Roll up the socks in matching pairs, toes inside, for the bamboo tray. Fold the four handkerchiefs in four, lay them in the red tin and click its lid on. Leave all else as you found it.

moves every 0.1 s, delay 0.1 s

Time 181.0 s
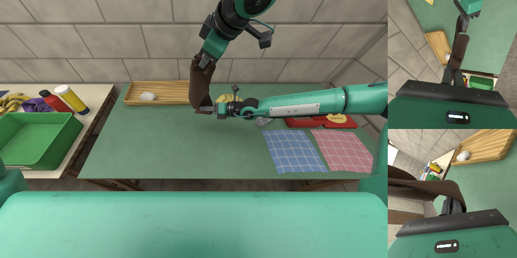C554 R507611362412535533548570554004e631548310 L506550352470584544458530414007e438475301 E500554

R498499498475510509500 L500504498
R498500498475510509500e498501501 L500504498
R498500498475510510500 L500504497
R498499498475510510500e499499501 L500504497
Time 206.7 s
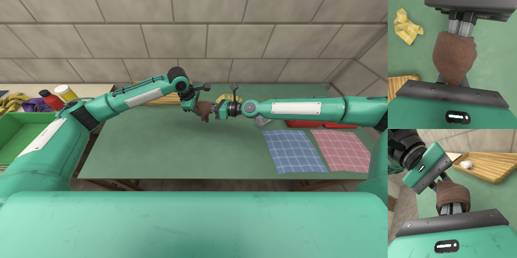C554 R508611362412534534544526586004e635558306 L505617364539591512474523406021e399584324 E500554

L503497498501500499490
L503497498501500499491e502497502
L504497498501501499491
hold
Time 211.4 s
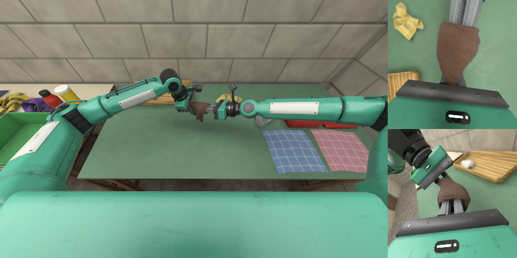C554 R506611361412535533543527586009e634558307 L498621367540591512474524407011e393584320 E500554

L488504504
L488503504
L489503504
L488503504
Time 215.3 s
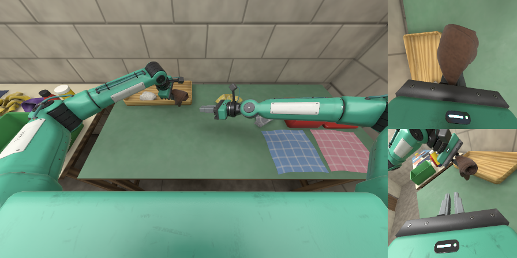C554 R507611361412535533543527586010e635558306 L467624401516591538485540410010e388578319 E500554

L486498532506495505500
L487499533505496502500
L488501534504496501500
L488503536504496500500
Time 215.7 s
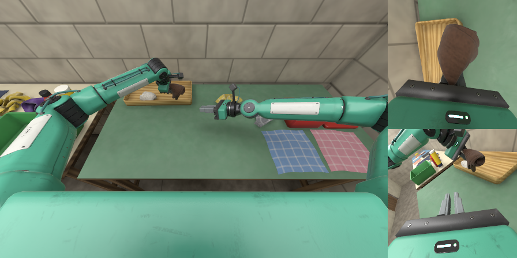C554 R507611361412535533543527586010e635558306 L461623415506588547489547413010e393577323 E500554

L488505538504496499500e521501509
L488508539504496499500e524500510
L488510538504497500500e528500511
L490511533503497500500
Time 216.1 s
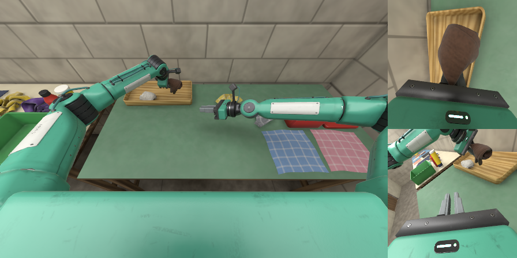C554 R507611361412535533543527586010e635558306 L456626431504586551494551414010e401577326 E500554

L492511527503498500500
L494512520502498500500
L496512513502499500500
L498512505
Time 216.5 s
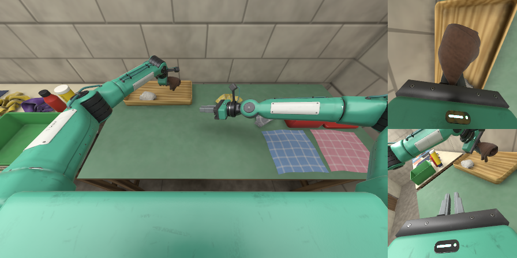C554 R507611361412535533543527586010e635558306 L452631444502584554497554416010e411577330 E500554

L499512500
L500513498
L500513498
L500514498
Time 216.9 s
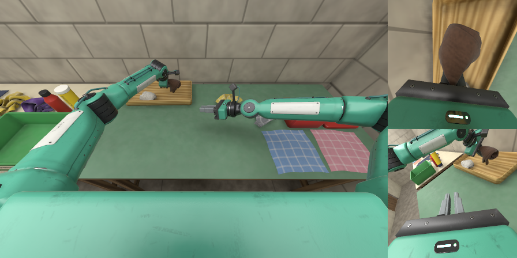C554 R507611361412535533543527586010e635558306 L452637445502584554497554416010e415580330 E500554

L499514498
L499513497
L500512497
L500512497
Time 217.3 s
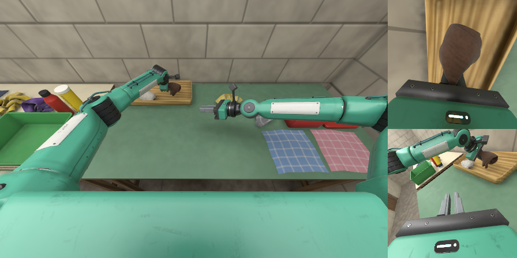C554 R507611361412535533543527586010e635558306 L451643445502584554497554416010e416583329 E500554

L500512496
L500511496
L500511496
L499511495e505503500
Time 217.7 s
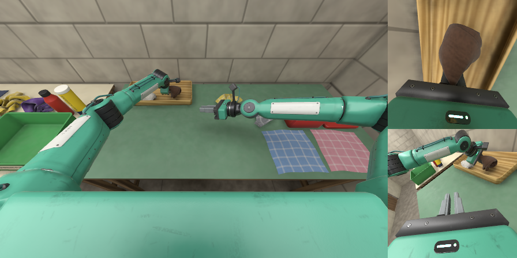C554 R507611361412535533543527586010e635558306 L452649444502584554497554416010e417586328 E500554

L499510495
L499506496
L500505496
hold
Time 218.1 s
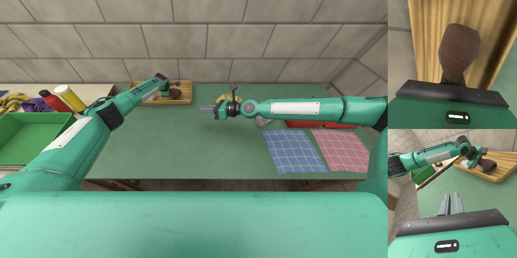C554 R507611361412535533543527586010e635558306 L452653443502584554497554416010e418587328 E500554

hold
L499498499
hold
hold
hold
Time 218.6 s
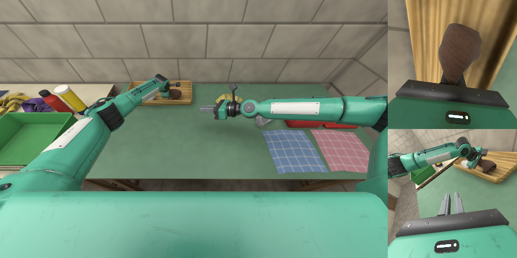C554 R507611361412535533543527586010e635558306 L451654443502584554497554416010e418588328 E500554

L500498498500500499508
hold
L499499498500500500510
L499499499500500500504
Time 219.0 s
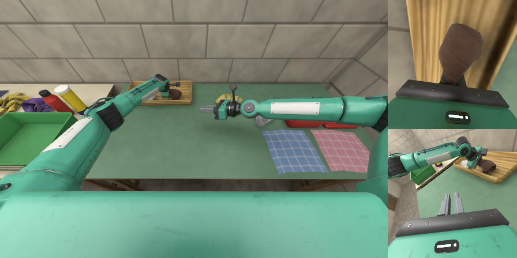C554 R507611361412535533543527586010e635558306 L452654443502584554497554416012e417588328 E500554

hold
L500498499501500500508
hold
L499499498
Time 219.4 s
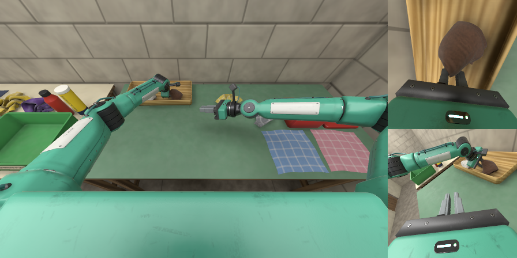C554 R507611361412535533543527586010e635558306 L452654443502584554497554416017e418588328 E500554

hold
hold
L500499498500500500508
hold
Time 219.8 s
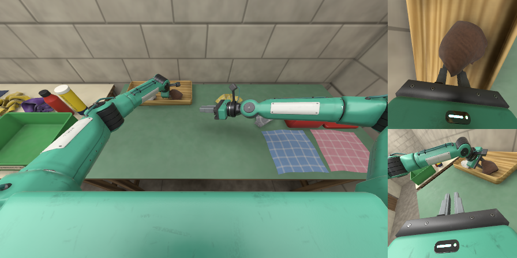C554 R507611361412535533543527586010e635558306 L451654443502584555497555416031e417588328 E500554

hold
hold
L499498498500500500508
hold
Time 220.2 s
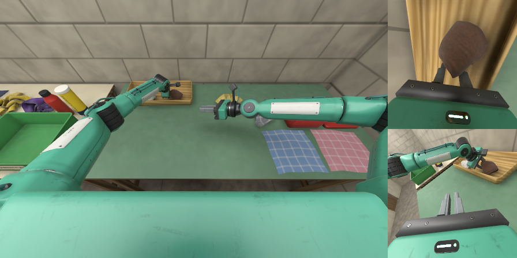C554 R507611361412535533543527586010e635558306 L452654443502584555497555416039e417588328 E500554

hold
hold
L500498499500500500508
hold
hold
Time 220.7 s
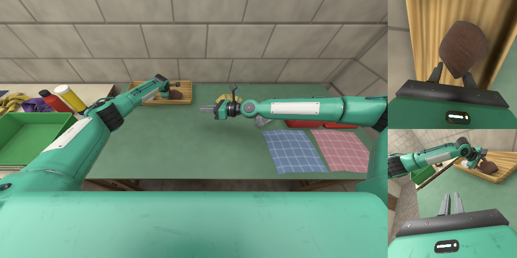C554 R507611361412535533543527586010e635558306 L451654443502584554497555416047e417588328 E500554

L499499498
L498499498500500500507
hold
L497498498500500500507
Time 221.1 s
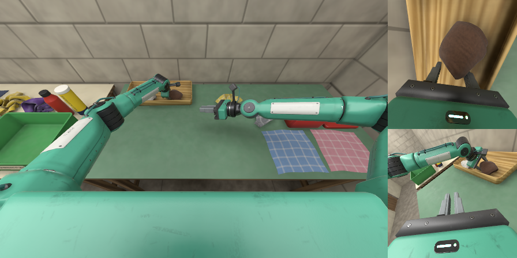C554 R507611361412535533543527586010e635558306 L451654443502584554497554416055e417588328 E500554

L497498498
L495498499
L494498499
L492498498
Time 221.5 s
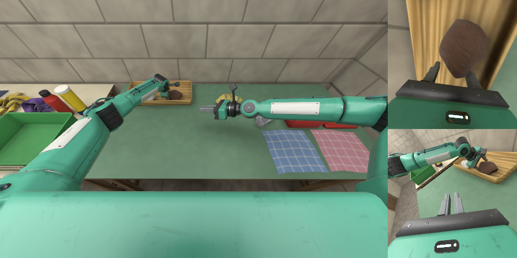C554 R507611361412535533543527586010e635558306 L450654443502584554497554416062e417588328 E500554

L490498498
L488497498500500500503
L488497498
L489497498500500500504
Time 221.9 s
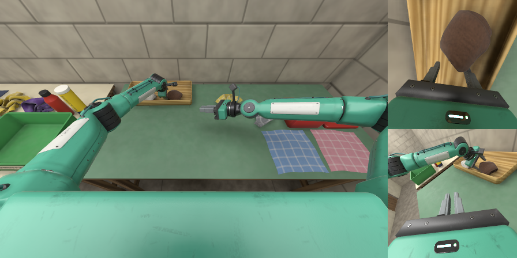C554 R507611361412535533543527586010e635558306 L446653443502584554497554416063e414588327 E500554

L491497499
L494493498
L496488495
L497480491
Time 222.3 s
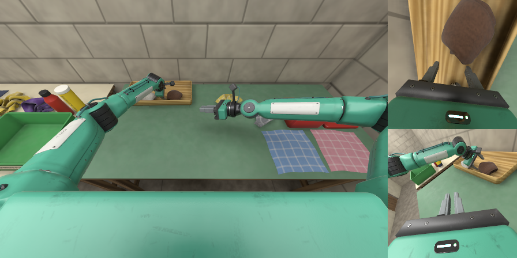C554 R507611361412535533543527586010e635558306 L443652443502584554497554416067e411587326 E500554

L498473487e479489497
L498467485
L498466485
L499469487
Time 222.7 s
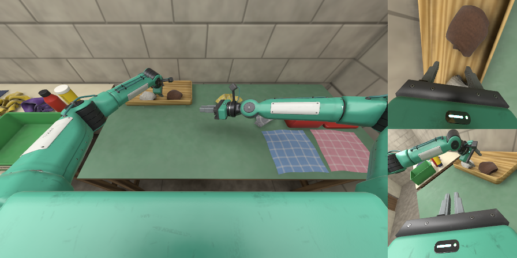C554 R507611361412535533543527586010e635558306 L442642438502584554497554416067e402583325 E500554

L499476489
L499485492
L499493496
hold
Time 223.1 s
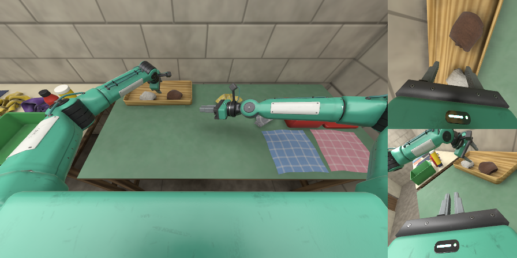C554 R507611361412535533543527586010e635558306 L441632434502584554497554416067e395580323 E500554

hold
hold
B500495500
B501487500
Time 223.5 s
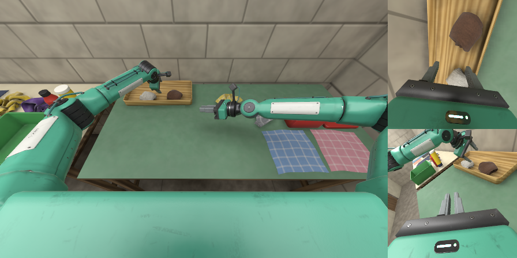C554 R507611361412535533543527586010e635558306 L441632434502584554497554416067e395580323 E500554

B502478500
B502469500
B502460500
B503453500
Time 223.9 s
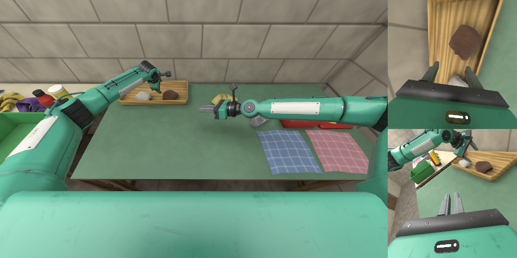C554 R507611361412535533543527586010e633558306 L442632434502584554497554416067e394580323 E500554

B504446500
B504440500
B504436500
B504433500
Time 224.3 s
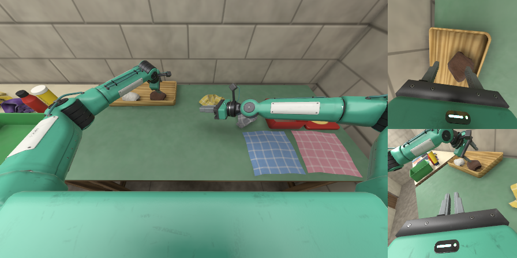C554 R507611361412535533543527586010e632558306 L442632434502584554497554416067e392580323 E500554

B505430500
B505428500
B504429499
B504430500
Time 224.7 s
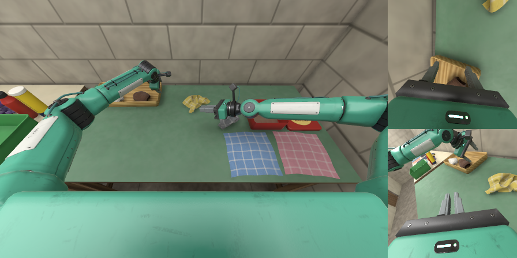C554 R507611361412535533543527586010e631558306 L442632434502584554497554416067e391580322 E500554

B504433500
B504436500
B504442500
B504448500
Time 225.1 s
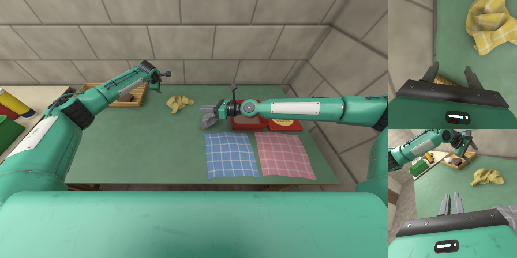C554 R507611361412534533543527586010e631558306 L441631434502584554497554416067e391580323 E500554

B503454500
B502462500
B502471500
B502479499
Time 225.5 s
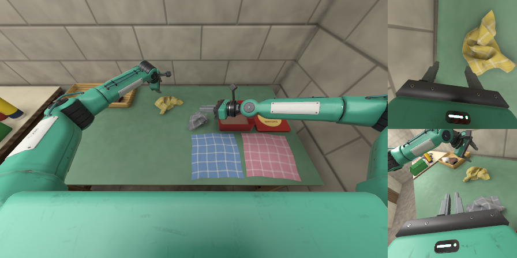C554 R506611361412534533543527586010e632558306 L441631434502584554496554416067e392580322 E500554

B501488500
hold
hold
hold
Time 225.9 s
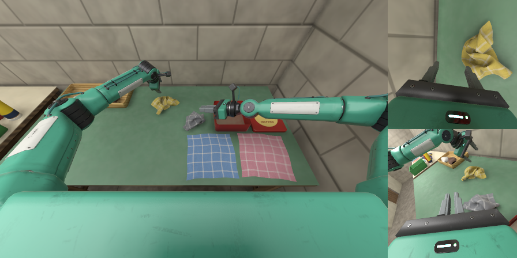C554 R507611361412535533543527586010e634558306 L441632434502584554497554416067e394580323 E500554

hold
hold
hold
hold
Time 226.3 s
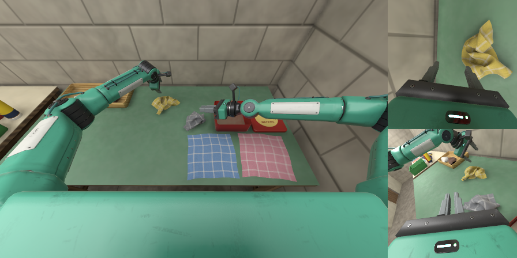C554 R507611361412535533543527586010e635558306 L441632434502584554497554416067e395580323 E500554

hold
hold
R499499498501499500500
R499500497503498499500
